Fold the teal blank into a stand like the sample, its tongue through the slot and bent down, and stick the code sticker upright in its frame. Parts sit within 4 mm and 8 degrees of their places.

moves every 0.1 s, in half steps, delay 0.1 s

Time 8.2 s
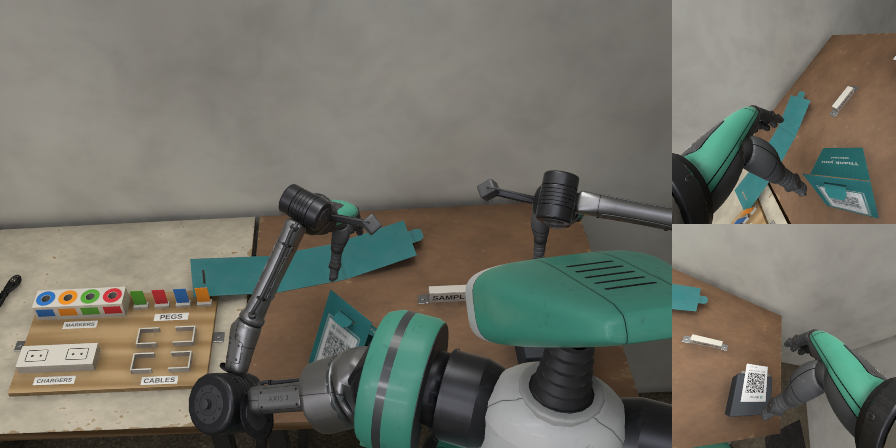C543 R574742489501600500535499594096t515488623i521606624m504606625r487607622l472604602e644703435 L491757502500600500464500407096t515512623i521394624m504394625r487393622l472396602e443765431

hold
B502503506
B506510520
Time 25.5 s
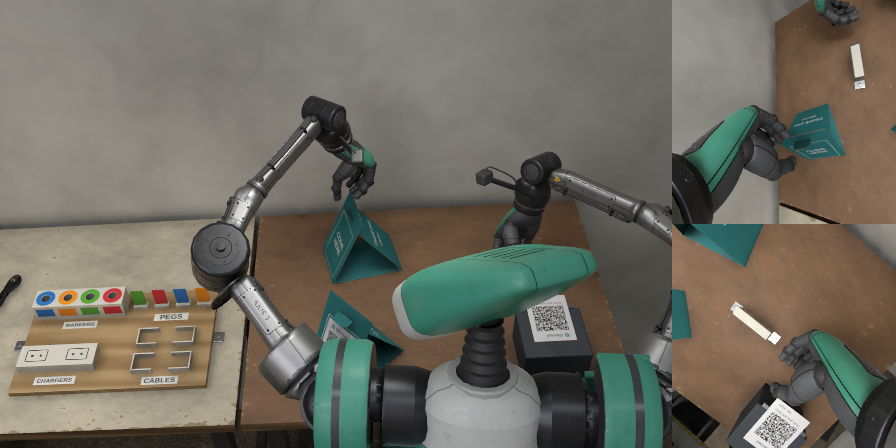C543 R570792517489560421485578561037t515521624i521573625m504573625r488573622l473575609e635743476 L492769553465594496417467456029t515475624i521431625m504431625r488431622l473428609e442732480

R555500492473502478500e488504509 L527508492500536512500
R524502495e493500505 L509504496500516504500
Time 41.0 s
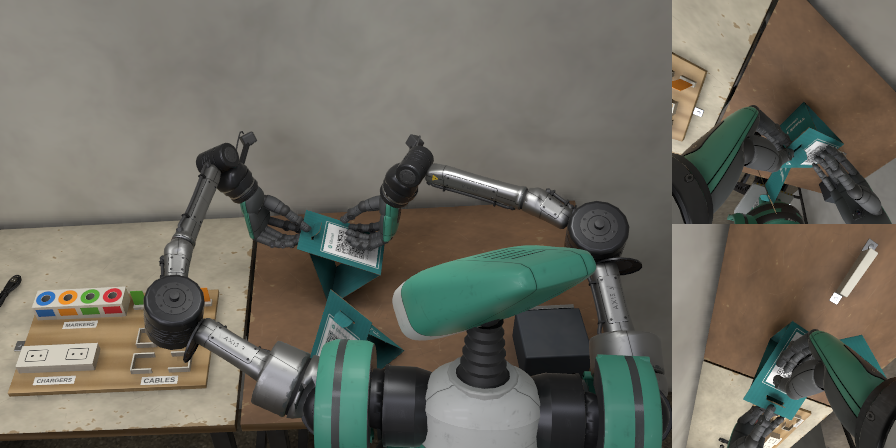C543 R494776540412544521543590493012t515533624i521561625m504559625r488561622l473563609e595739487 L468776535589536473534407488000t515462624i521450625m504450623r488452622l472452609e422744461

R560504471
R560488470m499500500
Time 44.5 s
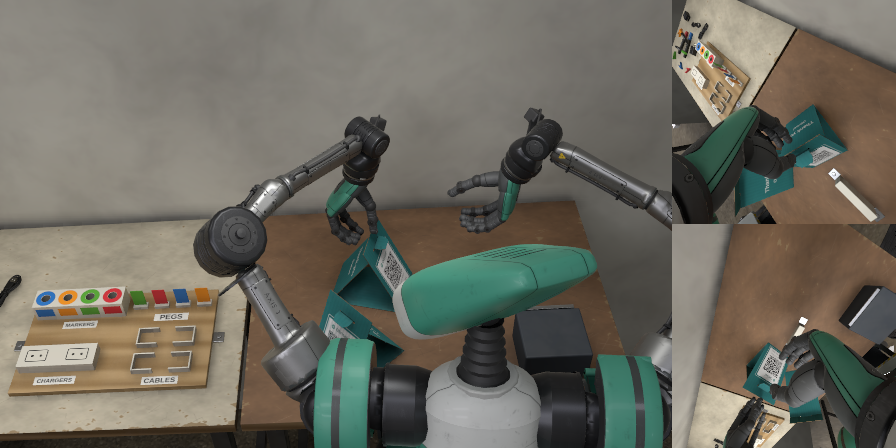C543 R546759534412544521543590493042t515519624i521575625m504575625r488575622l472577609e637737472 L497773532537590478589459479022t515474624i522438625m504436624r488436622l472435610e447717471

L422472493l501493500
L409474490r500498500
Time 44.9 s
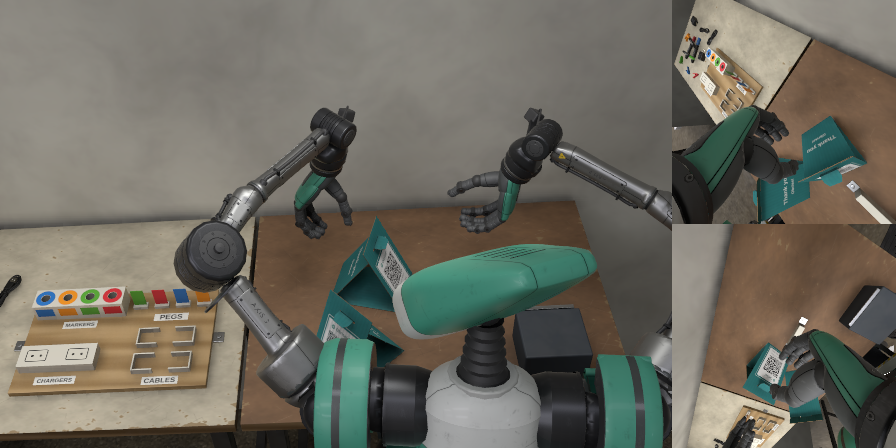C543 R546759534412544521543590493042t515519624i521575625m504575625r488575622l472577609e637737472 L481767531537590478589458480041t515481624i521425625m504426625r487425621l473423610e439719465

L447488493
L474494497
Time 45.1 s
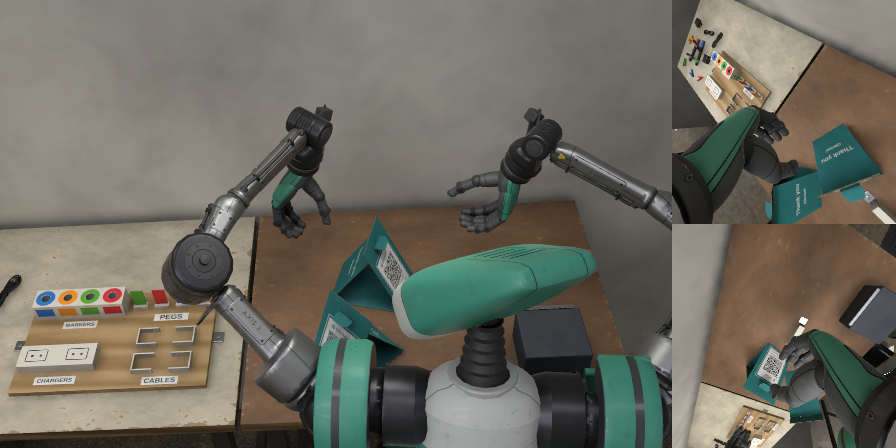C543 R546759534413544521543590493042t515519624i521575625m504575625r488575622l472577609e637737472 L472765530538590478588458479041t515481624i521425625m504425625r487425621l473422610e435721461

L492498498
hold
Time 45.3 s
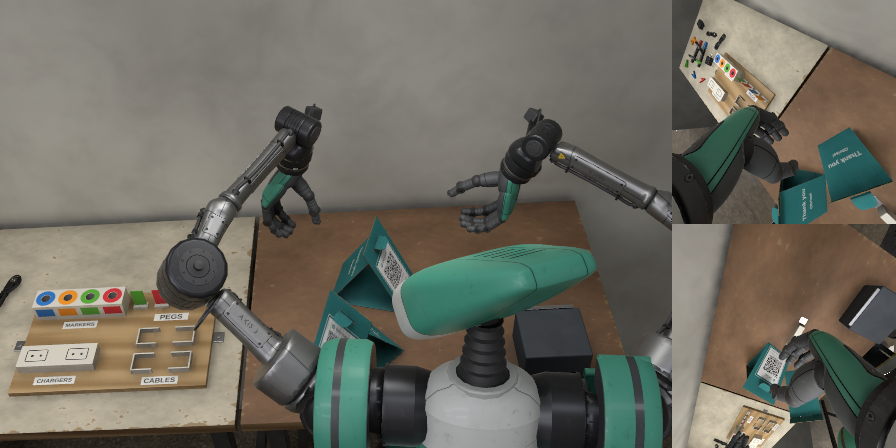C543 R546759534413544521543590493042t515519624i521575625m504575625r488575622l472577609e637737472 L469764530538590478588458479041t515481624i521425625m504425625r487425621l473422610e433722460

hold
hold
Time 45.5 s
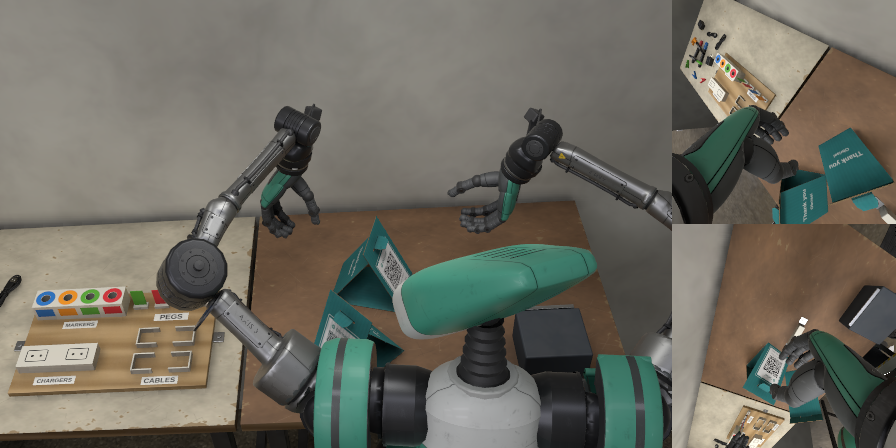C543 R546759534412544521543590493042t515519624i521575625m504575625r488575622l472577609e637737472 L469764529537590478589458479041t515481624i521425625m504425625r487425621l473422610e433722460

hold
hold
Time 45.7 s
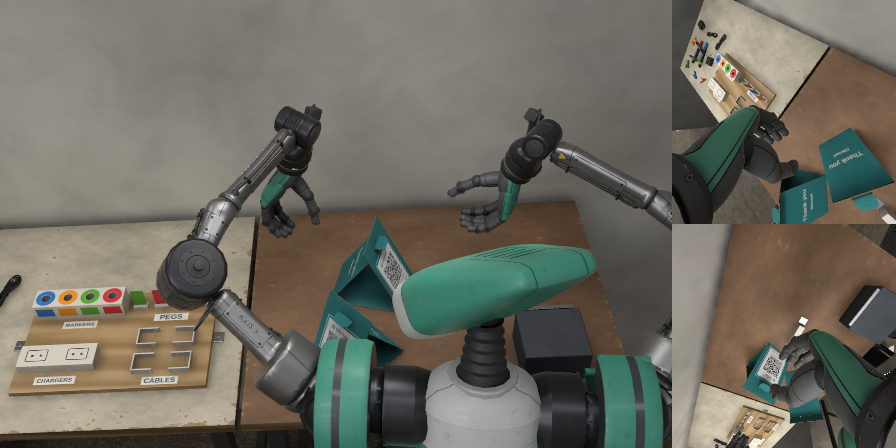C543 R546759534413544521543590493042t515519624i521575625m504575625r488575622l472577609e637737472 L469764529537590478589459479041t515481624i521425625m504425625r487425621l473422610e433722460

hold
hold
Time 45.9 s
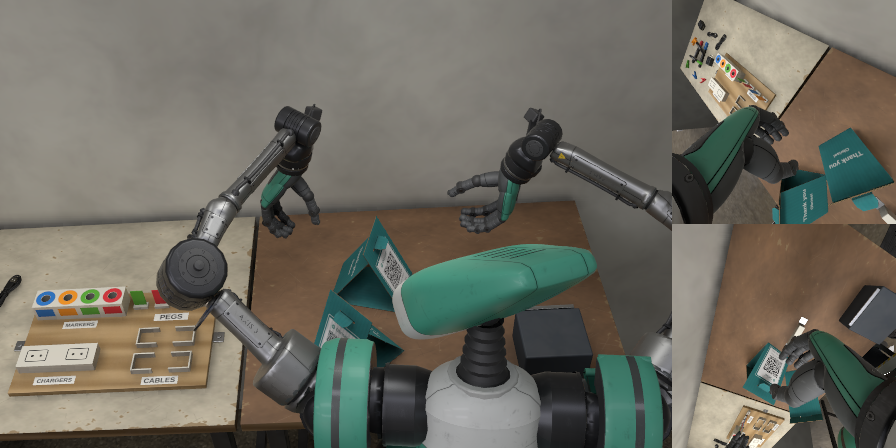C543 R546759534413544521543590493042t515519624i521575625m504575625r488575622l472577609e637737472 L469765529537590478589459479041t515481624i521425625m504425625r487425621l473422610e433722460

hold
hold
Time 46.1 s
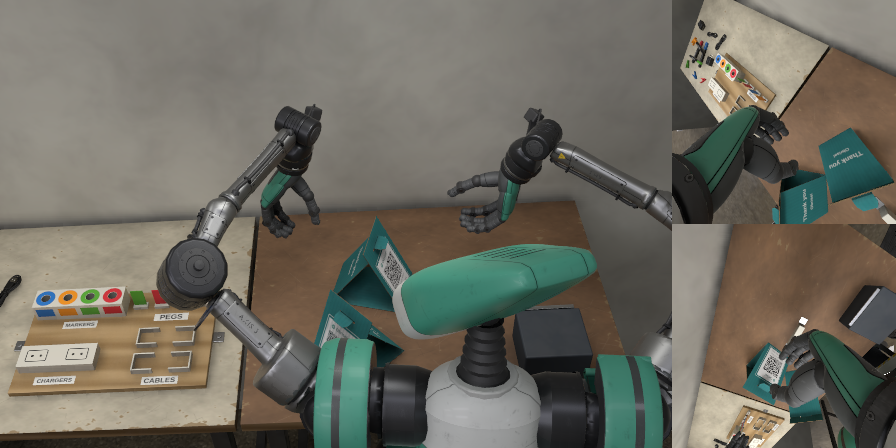C543 R546759534413544521543590493042t515519624i521575625m504575625r488575622l472577609e637737472 L469765529537590478589459479041t515481624i521425625m504425625r487425621l473422610e433722460

done
